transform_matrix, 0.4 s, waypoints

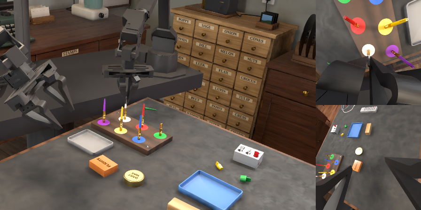R 514 -233 201, 42 49 -77, 62 -77 -15, 66. L 316 92 87, -1 0 -100, -43 -90 0, 4. Camera 1185 -601 597, -65 63 -42, 65 75 10
right matrix: 0.661 0.624 0.416 0.514 0.417 -0.767 0.488 -0.233 0.624 -0.149 -0.767 0.201; gripper: 0.066
left matrix: 0.901 -0.433 -0.006 0.316 -0.433 -0.901 0.000 0.092 -0.005 0.003 -1.000 0.087; gripper: 0.004

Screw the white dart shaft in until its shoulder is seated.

right matrix: 0.660 0.625 0.417 0.514 0.417 -0.766 0.489 -0.234 0.625 -0.149 -0.766 0.201
left matrix: 0.699 -0.715 -0.007 0.316 -0.715 -0.699 0.001 0.093 -0.005 0.004 -1.000 0.087; gripper: 0.019
